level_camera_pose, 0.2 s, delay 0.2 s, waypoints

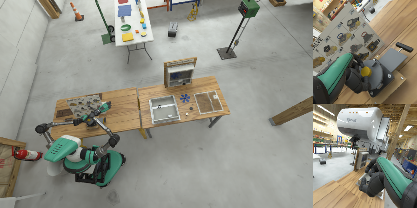R -600 1334 686, 24 73 64, 79 -53 30, 8, tips 18 31 106, 18 64 108, 6 44 74, -9 41 66, -21 39 60. L -964 1627 611, 2 100 -3, -8 -3 -100, 16, tips 17 -24 107, 17 -67 108, 6 -43 65, -10 -41 58, -22 -41 53. Base. Camera 1757, -6 89 45, 100 7 0
R350833421524573564579447530008t500500500i500500500m500500500r500500500l500500500 L259907403502600497492497400016t500500500i500500500m500500500r500500500l500500500 B500500500

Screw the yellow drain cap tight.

R350834422524572565579447530008t499500500i499499500m500499500 L260908403499600495422496438002t501495498i501507497m500500498r500499498l500499498
